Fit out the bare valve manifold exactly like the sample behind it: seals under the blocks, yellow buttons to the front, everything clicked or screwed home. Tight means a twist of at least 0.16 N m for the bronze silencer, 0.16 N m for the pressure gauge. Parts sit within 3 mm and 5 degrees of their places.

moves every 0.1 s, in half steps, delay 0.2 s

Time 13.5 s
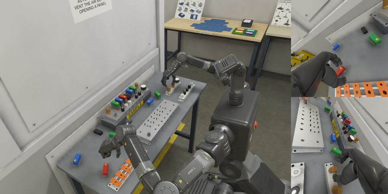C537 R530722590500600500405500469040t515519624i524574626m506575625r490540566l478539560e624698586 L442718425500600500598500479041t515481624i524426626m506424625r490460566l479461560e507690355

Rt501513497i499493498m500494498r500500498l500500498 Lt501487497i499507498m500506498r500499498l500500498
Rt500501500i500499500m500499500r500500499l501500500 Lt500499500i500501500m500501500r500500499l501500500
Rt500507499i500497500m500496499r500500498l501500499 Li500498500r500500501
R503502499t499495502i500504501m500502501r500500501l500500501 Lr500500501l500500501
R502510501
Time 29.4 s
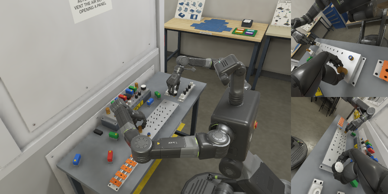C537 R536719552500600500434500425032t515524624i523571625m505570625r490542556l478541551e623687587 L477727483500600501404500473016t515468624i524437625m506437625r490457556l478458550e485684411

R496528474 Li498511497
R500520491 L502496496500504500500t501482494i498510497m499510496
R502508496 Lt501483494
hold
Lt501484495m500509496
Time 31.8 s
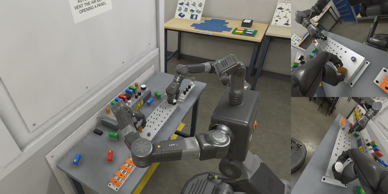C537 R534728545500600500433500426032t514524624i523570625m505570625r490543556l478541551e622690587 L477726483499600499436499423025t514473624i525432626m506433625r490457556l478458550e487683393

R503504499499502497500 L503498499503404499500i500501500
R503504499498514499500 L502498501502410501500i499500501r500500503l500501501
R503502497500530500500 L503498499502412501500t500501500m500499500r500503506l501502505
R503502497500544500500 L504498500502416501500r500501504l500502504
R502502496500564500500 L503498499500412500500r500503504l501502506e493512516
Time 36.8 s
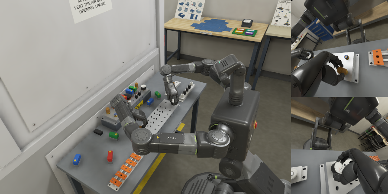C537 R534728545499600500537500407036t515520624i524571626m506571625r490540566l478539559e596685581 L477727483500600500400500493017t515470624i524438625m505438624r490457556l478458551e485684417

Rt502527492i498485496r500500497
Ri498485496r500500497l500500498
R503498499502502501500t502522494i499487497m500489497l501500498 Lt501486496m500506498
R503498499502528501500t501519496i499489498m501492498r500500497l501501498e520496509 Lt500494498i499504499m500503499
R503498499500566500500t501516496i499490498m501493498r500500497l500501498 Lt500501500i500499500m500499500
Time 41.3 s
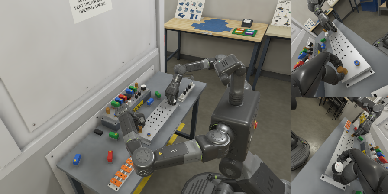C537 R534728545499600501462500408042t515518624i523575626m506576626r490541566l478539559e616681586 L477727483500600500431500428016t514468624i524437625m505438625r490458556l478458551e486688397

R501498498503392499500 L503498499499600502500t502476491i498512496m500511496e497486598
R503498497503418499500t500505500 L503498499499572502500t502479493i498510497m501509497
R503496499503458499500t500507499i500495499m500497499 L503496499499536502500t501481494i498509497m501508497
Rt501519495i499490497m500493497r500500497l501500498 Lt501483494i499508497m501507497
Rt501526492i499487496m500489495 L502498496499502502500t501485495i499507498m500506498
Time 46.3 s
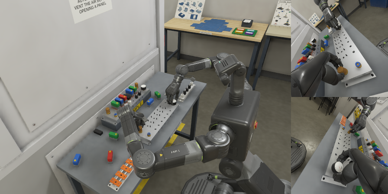C537 R534728545500600501449501414042t515518625i524575626m506575626r490540566l478540559e618680586 L477727483499600500440500420017t514469624i524437625m506438625r490457556l478458551e486688394

R502498496502386501500t500505500i500494500m500494500 L502498496499608502500t502484495
R502498496503396499500t500503499i499497499m500498499e405502472 L503498497499592502500i498508498m500507497
R501496498503428499500t501511498i499494498m500495498r500500498l500500499 L503498497497558501500
Rt501520495i499489497m500491497r500500497l500500497 L502498496498526499500t502483494m500508497
Rt502529491i498485496m499487496l501500497 L502498496
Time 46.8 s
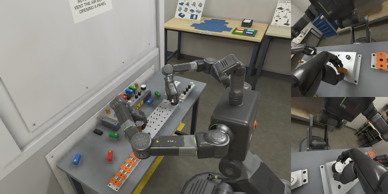C537 R534728545499600500535500406035t515522624i524572625m506572625r490540566l479539560e597682581 L477727483500600500400500490017t514469624i523437625m506438625r490457556l478458551e485687416

Rt502528491i498484496m499487496r500500497
Rt502529491i498483496m500486496r500500497l501501497
Rt502527491i499484496
Rt502524493i499486497m500488496r500500497
R503498499500514500500t501519495i499490498m500492497r500500497l500500498 Lt501489497i499505498m500504498
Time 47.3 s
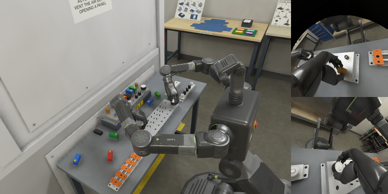C537 R534728545499600500538501407032t515524624i524571625m506570625r491540561l479540555e596682581 L477727483500600500400500493017t514469624i523437625m506438625r490457556l478458551e485687418

R503498499500550500500t501514497i498492499m500494498l500500498 L502498496499500502500t500498500i500501500m500501500
R503498499500586500500t501511498i498494499m500495499r499501497l500500498e577498524 L502498496499490502500t500501500i500499500m500499500
R503498499499608502500t501509498i499495499m500496499l500501498 L502498496499460502500t500502500i500499500m500499500e497498463
R503498499499616502500t501508499 L502498496502428501500t500502500i500498500m500498500
R503498499499620502500r500501499l500501499e595488513 L500498496502400501500t501502500i500497500m500497500
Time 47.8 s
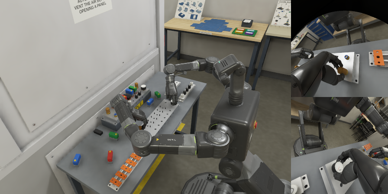C537 R534728545500600501489501401033t514523624i524571626m506571625r490540557l479540552e608681585 L477727483500600500401500483021t514472624i523436625m505437625r490457556l478458551e485687415

R503498499499616502500t502510498i499493498m500495498r500502499e583472505 L499498497502392501500t501502500i500497500m500497500
R503498499499602502500t502511497m499494498 L501498498502398501500
R503498499499590502500l500501500 L503498499503408499500
R503498499499586502500t503514497i498492499m500493498 L503498499503412499500e516488432
R502498496500586500500t503520495i498489498m500490497e505474498 L501496498502414501500m500499500r500502504l500501501
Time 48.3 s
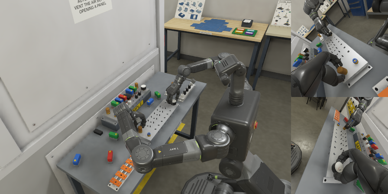C537 R534728545500600501413500450033t514523624i524571625m506571625r490542556l478541551e627676586 L477727483499600499446499416027t515474624i523432625m505433625r490457556l478458551e487688392

R503498497500586500500t504525493i498486497m500488496 L503496499502414501500r500501503l501502505
R501498498502586501500t503523493e467474496 L503498499502412501500m501499500r500502507l500501504
R501498498502590501500t504521495i498487497m500489497 L503498499502410501500m501499500l500501503
R501498498502592501500t503519495i498489497m500490497 L503496499502410501500r500500504l500500502e501494498
R501498498500598500500t503517496i499490498m500491498e410478485 L504498502501404498500r500500502e492524518
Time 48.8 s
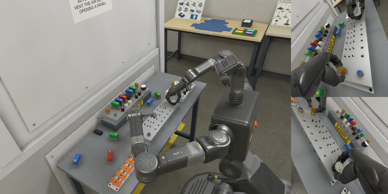C537 R534728545500600500403500522032t514524624i524571626m506571625r490543556l478542551e623671586 L477727483499600500519500402027t515474624i523432625m506432625r490459562l478460555e490683381

R501498498500600500500t503513497i499492498m500493498 L502496501500400500500r500500502l500500502e485534542
R501498498502608501500t503512498 L502498501500392500500
R501498498503612499500t503511498i499493499m500494498e382482459 L502498501500386500500t500498500i500501500m500502500r500501502l501501503
R501498498501612498500t502511498e390464447 L502498501499394502500t500495500i500505500m500505500
R501498498501604498500t502509498i499495499m500495499e412438438 L500496500499410502500m500505500
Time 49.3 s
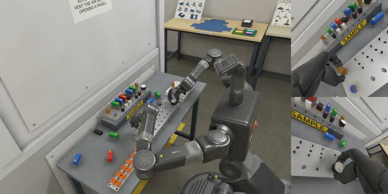C537 R534728545499600500457500590033t515523624i524571626m506571625r490543556l478542551e598666580 L478727483501600501588500453027t515474624i523432625m506432625r490459565l478461558e487687393

R501498498501572498500t501504499i499498499m500498499e446440451 L501496498499444502500t500496500i500505500m500505500
Rt501500500i500501500m500501500e474464470 Lt501492498i500503499m500503498r500500499l500499499
R503496499501480498500t500499500i500501500m500501500e509470491 L503498499t503480493i499508497m499508496r500500497l500500498
R503498499501436498500t501499500i500502500m500502500 L503498499498504499500t504472489i498512495m499511494l501500497
R503498499500406500500t500498500i500502500m500502500 L502496501498526499500t504473489r500500497l501500497
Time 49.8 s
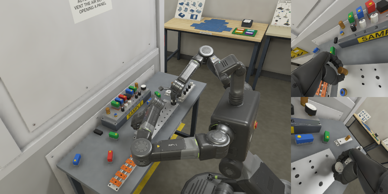C537 R534728545499600500500500600036t515521624i524572626m506573625r490543556l478542551e587655571 L477727483499600501600501494018t514470624i524437625m506437625r490460565l479461559e485687404

R504498500500390500500t500497500i500503500m500503500 L500498500500552500500t504473489i498513495m500511495r500500497
R504498500502384501500 L501498498500582500500t503473489i498514495r500500497l500500497
R503498499502382501500m500501500r500500503l501498502e619534543 L501498498500604500500r500500497e518500412
R502498501500388500500r500499504l500499503 L501498498500608500500t503474489r500500497l500500498
R502496501500398500500r500498507l501498505 L501498498502602501500t503475490i498513496r500499497l500499498e519494440
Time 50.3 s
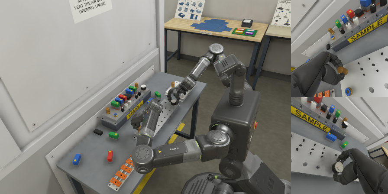C537 R534729544500600500420500560042t515518624i524575626m506576625r490542557l478542551e611659581 L477727483500600499584500445017t515469624i523436625m506438624r491460561l479461555e487687391

R504498502500408500500r500499504l500499503 L501498498503594499500
R502498501499414502500r500500504e548518506 L501496498503588499500
R501498503499420502500r500500502l500500502 L502498501501582498500t502477491m499510496r499499499l500499499
R501498503499422502500r500500502 L502498501500578500500
R502498501500424500500r500500502e500540509 L503498499500576500500t502478492i499513496m500509496r499499499l500499499
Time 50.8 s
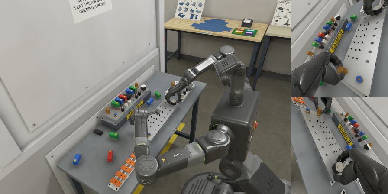C537 R534728545500600501401500485043t515518624i524575626m506576625r490541564l478540556e627664584 L477727483500600500519500402017t515468624i523436625m506438624r490459558l479460552e490687382

R500498500500424500500r500500502l500500502e486558511 L503498499500576500500i499512496r500499499l500499499e488506532
R500498500500420500500r500499501e475568511 L503498499500580500500
R502496501500408500500e451570506 L503496499500592500500t502479492r500499499
R503498499500396500500 L503498499500604500500r500499499
R501500498500386500500l501499501 L503498499500614500500
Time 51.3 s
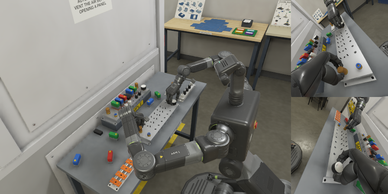C537 R534728545500600501434501425043t515518624i524575626m506576625r490540566l478540559e622678586 L477727483500600500451500413017t514469624i524436625m506437624r490458556l478458551e487689391

R498496499500384500500t500503500i499496500m500497500 L503496499500616500500e490494612
R501498498501390498500t500505500i499494500m500495500 L503498497500604500500t504477491i498512496
R502498496501406498500e411498474 L503496497499584502500
R503498497503442499500t500502500i500498500m500499500 L503496497499548502500
Rt501512497i500494498m500496498r500501499l500501498 L503496497499518502500
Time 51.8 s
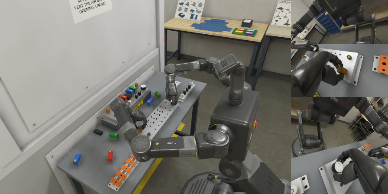C537 R534728545499600499522500402036t515521624i523572626m506572625r490540566l479539560e600682583 L477727483501600501401501485017t514469624i524437625m506437624r490457556l478458551e485689415

Rt502524494i499488497m500491497r500500497l500500497
Rt503530490i498485495m499487495l501500497
Ri498485496r500500497l501500497
Rt503529491i498484496m500486496r500500497 L502496496
Rt503527491m500487496r500500497l500500498
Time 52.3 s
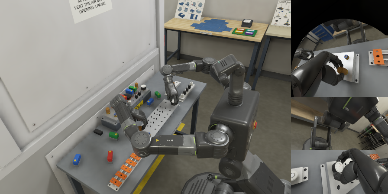C537 R534729545500600501531501405032t515524624i524571625m506571624r490540563l479539557e598682582 L477727483501600501400501493017t514469624i524437625m506438624r490457556l478458551e485689417

Rt503525492i498485496m500488496r500500497l500500498
Rt502522494i499488497m500490497r500500497l500500498
Rt502517496i499490498m500492498l500501498
Rt502515496i499492498m500494498r500501498l500501498 Lt504475491
Rt501512498i499493499m500495499
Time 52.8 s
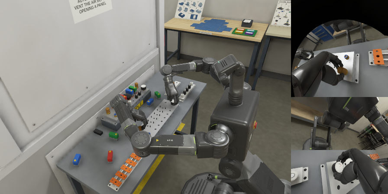C537 R534728545500600501531501405033t515523624i524571625m506571625r490540558l479540553e598682582 L477727483501600501400501493017t514469624i524437625m506438624r490457556l478458551e485689417

Rt501511498l500501499
Rt501513498r499501499l500501499
Rt501513497 Lt505476491
R503498499500520500500t501512497r499501499l500501499 L502496496499500502500t502488496i499506498m500505498
R503498499500554500500t501511498i499494499m500496499r500501499 Lt499500500i500501500m500501500
R503498499499584502500t501510498r500502499e574498521 L502496496499486502500t500501500i500499500m500499500
R503498499499606502500t502512497i499493498m500495498 L501496498499460502500t500501500i500498500m500498500
R503498499499614502500 L499498497499432502500t501501500i500497500m500497500e498500437
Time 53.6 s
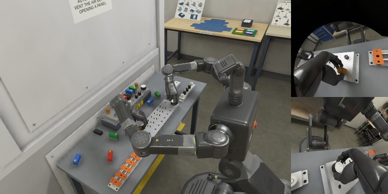C537 R534728545500600501508501400034t514523624i524571626m506571625r490542556l478542551e606682584 L477727483501600500400501493019t513471624i524437625m506437625r490457556l478458551e485689417

R501498498499616502500t502513497i499492498m500494498e590482510 L499500497499408502500t501502500i500497500m500497500
R501496498499610502500t503517496i498490498m500492498 L500498496500398500500m500498500
R502496496499596502500t503524494i498487497m500489497e551470499 L502496496502402501500t500502500r500501502l500501501
R503496497499588502500t503525493i498486497 L501498498502410501500t501501500m500499500r500503503l500500503
R503498499499584502500t503524493i498487497 L501500498502414501500t501501500i500499500r500502506l500501503
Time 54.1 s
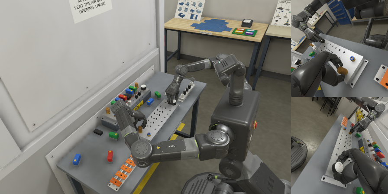C537 R534729545500600501423501436033t515523624i524571625m506571625r490543556l478542551e625677587 L477727483500600499427499432025t514473624i524433625m506433625r490457556l478458551e486689397

R502498496500584500500t503521494i498488497e501474498 L501500498502414501500r500501504l501502506
R502498496500586500500t503517496i498490498m500492498 L501498498502416501500m500499501r500500503
R501498498500588500500t503515497m500493498 L503496499502414501500r500500502l500500503
R501498498499592502500t503514497i499491498e443482496 L503498497502410501500r500500502l500500502
R501498498500596500500t503512497i499492498m500494498 L503496499502406501500r500500502
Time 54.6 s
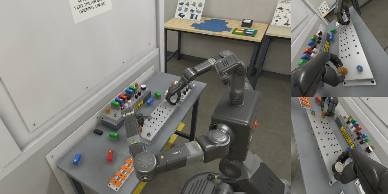C537 R534729545500600500400500505033t514524624i524571626m506571625r490543556l478542551e624672586 L477727483500600499493499400027t515474624i524432625m506432625r490460562l479461557e490686383

R501498498500600500500t502511497 L503498499500400500500r500500502e493520516
R501498498501604498500t502511498 L502494501500396500500r500500502l501500501
R502498496501610498500t502514497i499491498m500494498e382476464 L502498501500390500500r500500502
R502498496501612498500t503520495i498489497m500491497e384470451 L502498501502388501500t500499501i500501501m500503500
R502498496503604499500t503521494i498488497e403446442 L502498501501402503500t500493501i500507501m500506500e483504585
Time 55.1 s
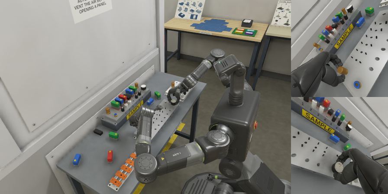C537 R534729545499600499438500579033t515523624i524571625m506571625r490543556l478542551e601667581 L477727483500600500571500429027t515474624i524432625m506432626r490460565l479461559e488687388

R502496496503590499500t503516496i499491498m500493498e425432439 L503498499499426502500t500490500i500510500
R503496497501558498500t501505499i500497499m500498499e457450458 L503498497498458499500t500494500i499507500m500506500
R503496499501522498500t500499500i500501500m500501500 L503498499t501497499i499503499m500502499
R503496499501480498500t500498500i500501500m500501500 Lt503486495i498507497m500506497r500500499l500500499
R503496499501448498500t500498500i500502500m500502500 L503500499498508499500t504474490i497513495m499510495r500500497l500500497
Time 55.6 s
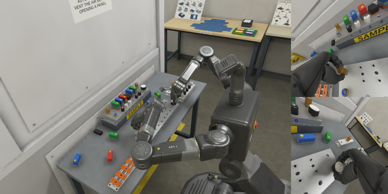C537 R534729545499600500505500600034t515523624i524571625m506572625r490543556l478542551e586656571 L477727483499600501599501485019t514471625i525437626m506437626r490460566l479461560e485688402

R503498499498416499500t500498500i500502500m500502500e565498532 L503498499498528499500t505467486i497517493m499514493
R503498499500396500500t500498500i500502500m500502500 L501498498500552500500m499513494r500500497
R504498500500384500500 L501498498500582500500t504469487r500500497l501500498
R504498500500384500500i500501500r500498504l500499503e619528543 L501498498500602500500l501499498
R504498500500390500500t500499500r500499503 L501498498500608500500r500500497l501499498e521494426
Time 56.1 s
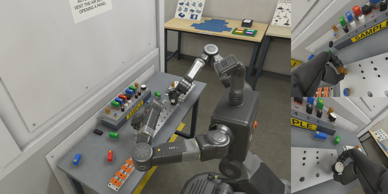C537 R534728544500600500447500585040t515520624i524574625m506575625r490543556l478542551e603658579 L477727483500600500592500462016t514469624i524438625m506439625r490460563l479461557e487688393

R503498499502396501500r500498507l501498506 L501498498500604500500r500500497l500500498
R502498501500406500500r500500504l500499503e576516513 L501498498503594499500
R502500501500414500500r500500504l500500503 L501498498503586499500i497518494r500499498l500500498
R502496501499422502500r500500502l500500502 L501498498501580498500
R502496501499426502500r500500502 L503498499500576500500e493504519
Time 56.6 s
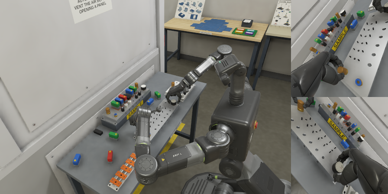C537 R534729545501600501401501511041t514519624i524575625m506575625r490541562l478540556e625662584 L477727483500600500530500405016t514468624i525437625m506438625r491460559l479460554e490689382

R499498502497426501500e507530508 L503498499500574500500i496518493r499499499l500499499
R499498502500426500500r500500502l501500501e492550512 L503498499500574500500
R500498500500422500500r500499501e479566512 L503498499500578500500t504472489r499499499l500499499e492510527
R501498498500412500500r500499501e458576509 L503498499500588500500t504479493i496513495m500509496r500499499l500499499
R503498499500400500500l500499501 L503498499498598499500t505476491i496515495m500510496
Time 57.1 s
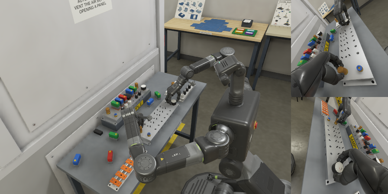C537 R534728545500600501415500448042t514519624i524575625m506575625r490541565l478540558e625672586 L477727483499600500466500406015t514468624i525438626m506438625r490459557l478459552e488691389

R503498499500392500500 L503498499498608499500t505473489i496517494m500512495r500499499
R501498498500388500500t501502500i500497500m500498500 L503498497499612502500t503470487i497519493m500512494r500499499e491492610
R500498496500402500500t501508500i500495500m500492500 L504498495499598502500m500511495
R502496496502426501500t500509500i500495500m500493500 L505498494497574501500t497470487
R504496495503458499500t500504500i499500500m500501500 L503498493497544501500t494470487
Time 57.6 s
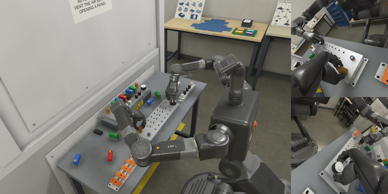C537 R534729545500600500486500401040t515519624i524574625m506574625r490540566l478539559e608681585 L477727484500600501406500466015t521469624i524436626m505441624r490457556l478458551e485689412

Rt500504499i499496499m500498499 L503496493497518501500
R502498496t501516496i499490498m500491497r500500498l501501498 Lt491470487i496520492m501507496
Rt503527491i499485496m500485495r500500497
Rt503529490i498485496m500485494l501500497 Lt491470487
Rt503531490i498484496m499484495r500500497l501500498
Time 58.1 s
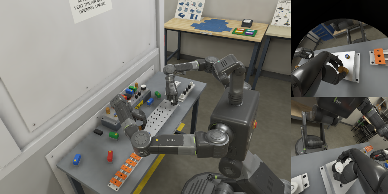C537 R534729545500600500512500401033t515523624i524571625m506571625r490540565l479539558e603681583 L477727484500600501400500492014t522469624i524436626m505443624r490457556l478458551e485689418

Rt503530490r500500497l500500498 Lt490470487
Rl500500498
Rr500500497l500500498
hold
Rm500485494r500501497l500501498 Lt491470487m501506497
hold
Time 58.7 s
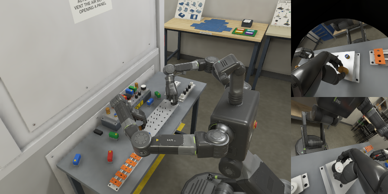C537 R534728545500600500512500401032t515524624i524570625m506570625r490540560l479540554e603681583 L477727484500600501400500492014t518469624i523436626m505443624r490457556l478458551e485689418

hold
R500498496500526500500r500501498l500501498 L501496489499502502500t505489497i499510497m500502499
R500498496500556500500 L496496489499502502500t514514506i500497501m499498501
R501498498500586500500e574492516 Lt514516507i500495501m499498501
R501498498499602502500r499501499 Lt513515506i500494501m499497501
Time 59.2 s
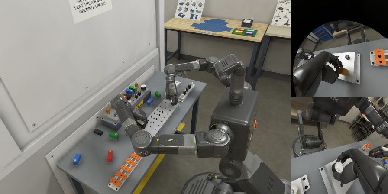C537 R534729545500600501494500400032t515523624i524570625m506570625r490542557l478541551e607682584 L478727484500600501400500494000t502455619i523439625m505443624r490457556l478458551e485689418

R502498496501606503500 Lt511510503i500495500m500497500
R502498496501604503500e569472503 Lt510504500i500496500m500497500
R500498496499594502500 L500500496499480502500t506505500i500497500m501493500r500500503l501502502
R499498497497586501500 L498500495499454502500m501491501r500501503l500501503e498500457
R500498496497582501500 L497498497500434500500t500502500i501500500m502492501r500502507l501502506
